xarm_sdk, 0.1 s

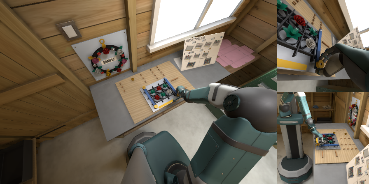R 437 377 870, 22 -11 -97, 46 89 1, 31, tips 14 23 124, 24 69 125, 5 69 125. Base. Head 63 63. Camera -31 230 1585, 21 41 -89, 89 -45 0
arm.set_servo_cartesian([436.6, 376.6, 870.0, 179.6, 14.0, 152.4])
arm.set_gripper_position(276)
arm.move_thumb(14.4, 23.0, 124.4)
arm.move_index(24.2, 69.3, 125.5)
arm.move_middle(5.4, 69.1, 125.3)
base.move(0.0, 0.0, 0.0)
head.move(63.0, 62.9)

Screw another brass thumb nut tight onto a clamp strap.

arm.set_servo_cartesian([435.6, 377.1, 869.8, 180.1, 17.4, 157.1])
arm.set_gripper_position(188)
arm.move_thumb(15.4, 29.0, 124.4)
arm.move_index(24.2, 63.3, 125.5)
arm.move_middle(6.4, 64.1, 125.3)
base.move(-0.1, 0.0, 0.0)
